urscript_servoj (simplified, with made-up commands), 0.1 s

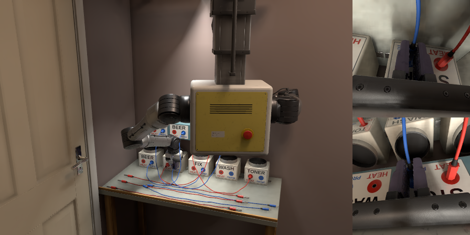R joints 86 23 -102 106 -104 80 -78, 481 -48 264, 12 -4 -99, 30 96 0, 11. L joints 46 40 -72 83 53 -64 27, 545 251 57, 19 -6 -98, 30 95 0, 11. Torso joints 537. Base. Camera -1231 137 838, 96 6 -26, 6 -100 -1
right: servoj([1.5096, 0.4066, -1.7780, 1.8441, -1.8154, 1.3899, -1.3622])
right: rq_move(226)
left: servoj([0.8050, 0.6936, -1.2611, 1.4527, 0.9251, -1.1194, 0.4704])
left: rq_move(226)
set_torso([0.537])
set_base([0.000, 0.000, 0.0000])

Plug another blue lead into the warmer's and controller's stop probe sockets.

right: servoj([1.5139, 0.4119, -1.7769, 1.8204, -1.8166, 1.3856, -1.3887])
right: rq_move(255)
left: servoj([0.8162, 0.6742, -1.2550, 1.4270, 0.9206, -1.1084, 0.4618])
left: rq_move(255)
set_base([0.000, 0.000, -0.0003])
